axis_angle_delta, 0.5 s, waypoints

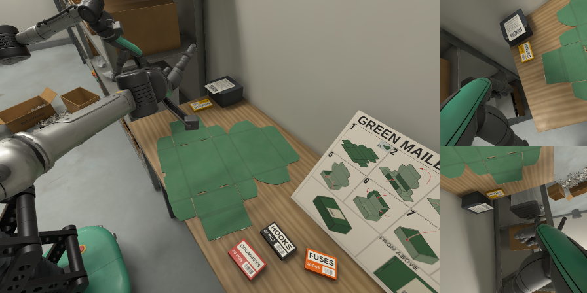R 629 -80 1138, 84 50 21, -16 59 -79, 96, tips 15 -12 123, 21 106 124, 4 106 125, -13 107 122, -28 104 102. L 555 190 1004, -27 -5 -96, -94 -21 27, 96, tips 15 12 123, 21 -106 124, 4 -106 125, -13 -107 122, -28 -104 102. Base. Camera 406 -568 1394, 40 58 -72, 83 -56 1

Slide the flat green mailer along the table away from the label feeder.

right position: 6.2 -15.0 -4.2; rotation: 0.56 0.49 -0.67 65.9; thumb: 0.0 0.0 0.0; ring: 0.0 0.0 0.0
left position: 0.0 0.0 0.0
base: 0.0 0.0 0.0
